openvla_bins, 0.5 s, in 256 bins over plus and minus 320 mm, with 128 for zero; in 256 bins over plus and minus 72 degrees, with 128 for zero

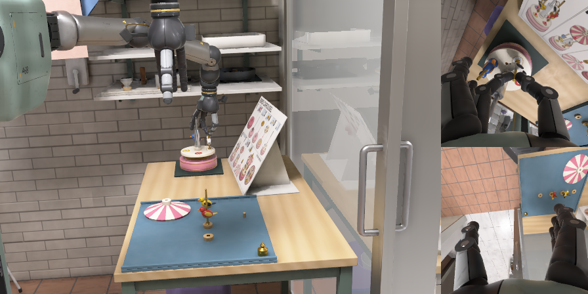R -104 -120 995, 4 96 27, -2 -27 96, 126, tips 0 -75 145, 23 74 147, 0 74 147, -23 74 147. L -48 -63 1865, -3 93 36, 64 29 -71, 1, tips 0 10 145, 23 -77 145, 0 -8 146, -23 -78 145. Base. Camera 591, -4 -96 -27

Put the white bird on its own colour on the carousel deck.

128 128 128 128 128 128 255 128 128 128 128 128 128 128 128 128 128 128 128 128 128 128 128 128 128 9 128 131 129 128 128 128 128 123 130 128 128 128 128 128 128
